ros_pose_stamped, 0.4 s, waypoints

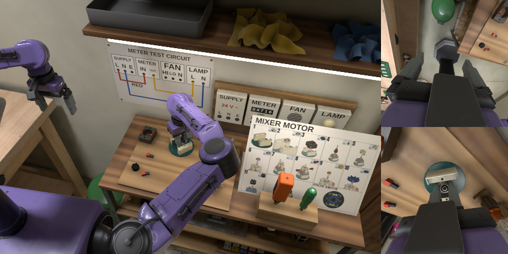R 585 -254 50, 0 0 -100, 66 -75 0, 21. L 465 135 294, 0 0 -100, 0 -100 0, 94. Base. Camera -128 -403 947, 66 10 -74, 16 -99 0
right_pose: {position: {x: 0.5850, y: -0.2541, z: 0.0501}, orientation: {x: -0.935, y: -0.354, z: -0.001, w: 0.000}}
right_gripper: {position: 0.0210}
left_pose: {position: {x: 0.4650, y: 0.1350, z: 0.2939}, orientation: {x: 1.000, y: 0.000, z: 0.000, w: 0.000}}
left_gripper: {position: 0.0940}
base: {forward: 0.0000, left: 0.0000, turn_left: 0.000}

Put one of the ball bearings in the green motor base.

right_pose: {position: {x: 0.5852, y: -0.2541, z: 0.0466}, orientation: {x: -0.935, y: -0.355, z: 0.000, w: 0.001}}
right_gripper: {position: 0.0003}
left_pose: {position: {x: 0.4652, y: 0.1349, z: 0.2940}, orientation: {x: 1.000, y: 0.000, z: 0.000, w: 0.000}}
